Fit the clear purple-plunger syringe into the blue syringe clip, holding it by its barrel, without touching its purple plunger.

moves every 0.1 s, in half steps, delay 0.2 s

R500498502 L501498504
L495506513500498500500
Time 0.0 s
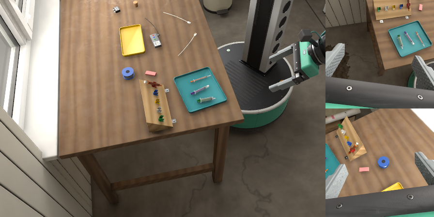C556 R444700519481563424402495520110e456738619 L564697407426567511518503598110e684688441

L484516530500492498500
L471530549500488498500
L460542564502484498500
L454552573501480496500
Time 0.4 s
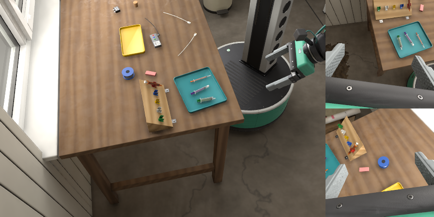C556 R444700519481563424402495520110e456738618 L561701413427567508513503599110e685687442

L453558577501478496488
L451562578501478496500
L451562578501478496486
L450562574501478496500
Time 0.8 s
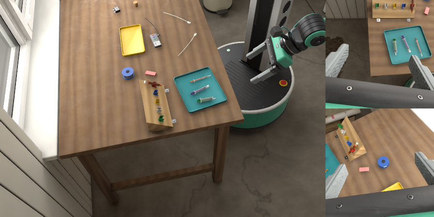C556 R444700519481563424402495520110e456738618 L550713429429570498498501600098e680695439

L450566574502478498486
L453568569502476498500
L453570567501476496486
L452572565501478496500
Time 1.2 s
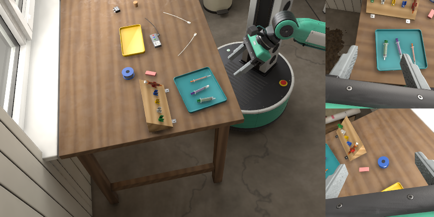C556 R444700519481563424402495520110e456738618 L539728445432572487482500598070e665713436

L454578563501478496486
L457584556501478496500
L457590550501478496494
L463588536501480496500
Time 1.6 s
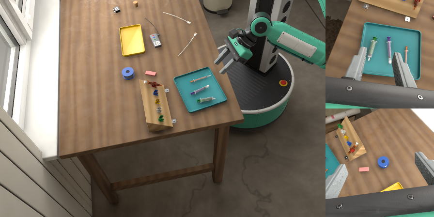C556 R444700519481563424402495520110e456738618 L529745458437574477466500594042e646734440

L469586527501482496500
R502498502 L478572513502484498500
L487556505502488498500
L494534499500492500500
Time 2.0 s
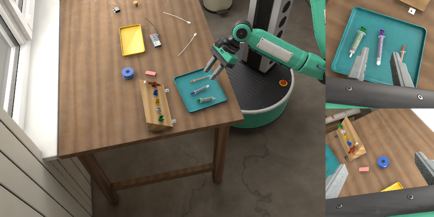C556 R444700519481563424402495520110e456738618 L522763464443576470454500589036e637747448

L500512498
L502500502500500500500
hold
hold
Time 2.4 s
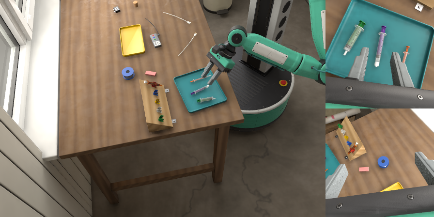C556 R444700519481563424402495520110e456738619 L521768464444577468451500587036e636750450

hold
hold
R502498502 L502496500
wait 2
L502500500500500500497
L498514498503502495500
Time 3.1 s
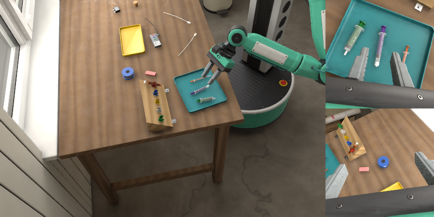C556 R444700519481563424402495520110e456738619 L521767464444577468451500587036e636749450

L491528498505504493500
L491540498504506491496
L494546499506506491493
L498538500
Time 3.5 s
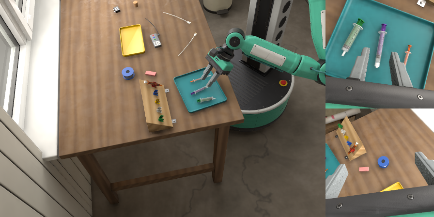C556 R444700519481563424402495520110e456738619 L519773463447580472453500588029e635750451

L500522500
hold
hold
L502498502500500500493
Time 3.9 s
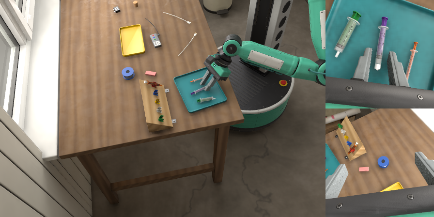C556 R444700519481563424402495520110e456738619 L519779463449582474454500589026e635751451

hold
L502498502500500500493
hold
L502500500500500500496
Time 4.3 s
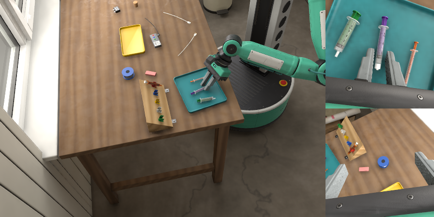C556 R444700519481563424402495520110e456738619 L519779463449582474454500589012e635751451

hold
L502500500500500500497
hold
L500500500500500500497
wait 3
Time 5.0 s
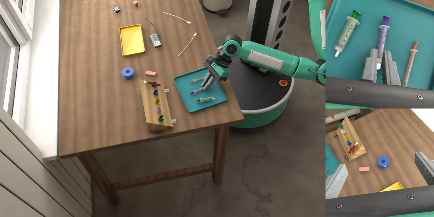C556 R444700519481563424402495520110e456738619 L519779463449582474454500589009e635751451

L496480501498502502500
L487460499498504509500
L466446493498508519500e493486485
L445444489498514527500
L430452486497516533500
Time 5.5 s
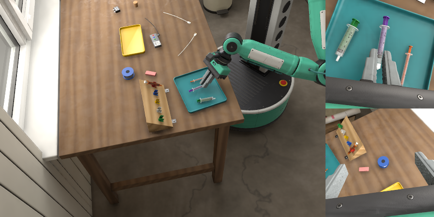C556 R444700519481563424402495520110e456738619 L515772462442578475457498590009e634749450

L421466484497516535500
L417478485497516533500
L417488485495516534500
L417498485495516536500
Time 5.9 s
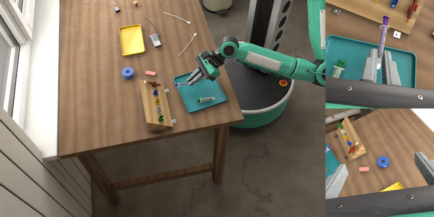C556 R444700519481563424402495520110e456738619 L499765459423561481470491595009e630749449

L423506486497516533500e471508506
L439510490498514527500e475506505
L458512495498510519500e481514514
L481508498498504511500
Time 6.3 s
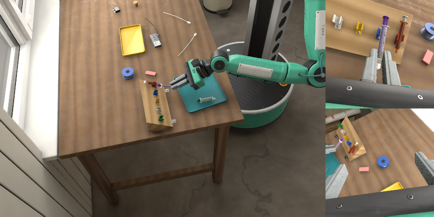C556 R444700519481563424402495520110e456738619 L482766456410542489483488598009e624751451

L496502499499502504500
hold
L502500502
hold
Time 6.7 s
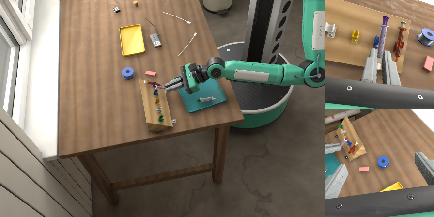C556 R444700519481563424402495520110e456738619 L479767455408537491486488598009e623753453

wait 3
L500500502
hold
L502498502
hold
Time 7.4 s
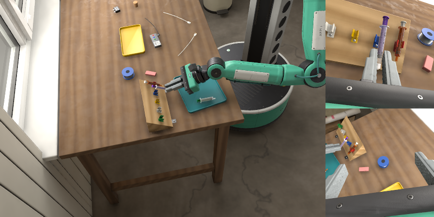C556 R444700519481563424402495520110e456738619 L479767456408537491486488598009e623753453

L500498498
L493498495500502502500e490500500
L485498495502504502500e485498497
L483500495502506502500e480494494
L483504495500506500500e482492494
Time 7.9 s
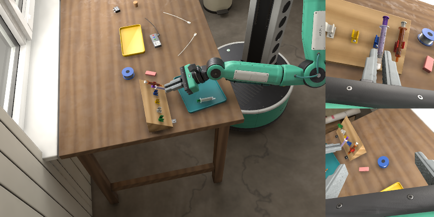C556 R444700519481563424402495520110e456738619 L478767455407537492487487598009e621753453

L487506497
L491508498
L496506499
L496506499
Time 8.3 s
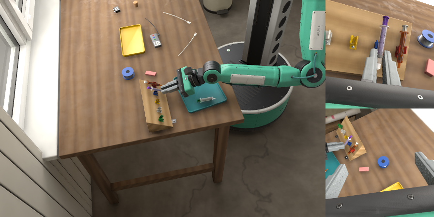C556 R444700519481563424402495520110e456738619 L474769454407537495490487599009e618752452

L496506499
L496508501
L496508499
L496506499
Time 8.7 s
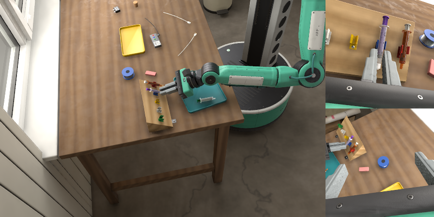C556 R444700519481563424402495520110e456738619 L473770454407537495490487599009e617753453

hold
hold
L500498500
L502496502
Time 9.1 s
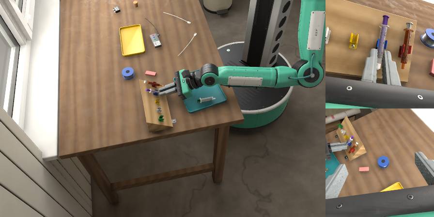C556 R444700519481563424402495520110e456738619 L473771454407537495490487599009e617753453

hold
hold
hold
hold
L502494502500500502512
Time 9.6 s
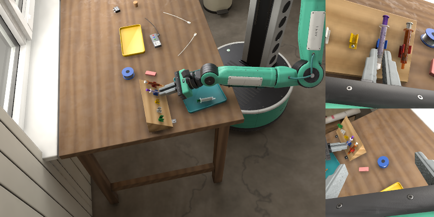C556 R444700519481563424402495520110e456738619 L473771454407537495490487599009e617753453

hold
hold
L502500500
L504498499
L515488501500500498500
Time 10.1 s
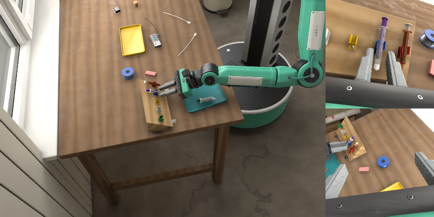C556 R444700519481563424402495520110e456738619 L473770454407536495490487599021e617753453

L527476502498500492514
L542458503496498480500
L550442504494496471516
L547432502493496465500e492446451
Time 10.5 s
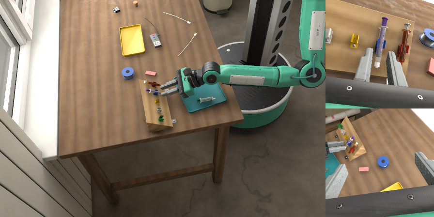C556 R444700519481563424402495520110e456738619 L477767454409541495489488599035e620750450

L542430503493496465500e479440449
L533440503494498471500e474452463
L523456503495498478500e476466474
L513476501498498488500
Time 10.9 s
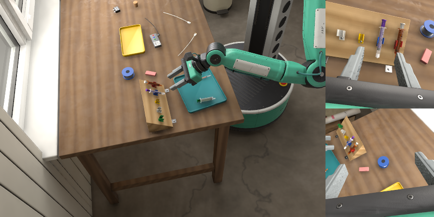C556 R444700519481563424402495520110e456738619 L486753454421561489484497599050e617740441

hold
hold
hold
hold
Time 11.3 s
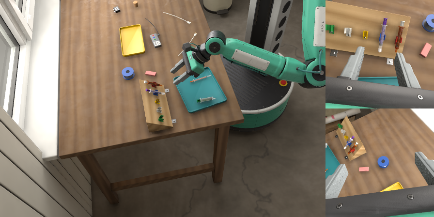C556 R444700519481563424402495520110e456738619 L488750454426566487483500599050e616737439

hold
hold
hold
hold
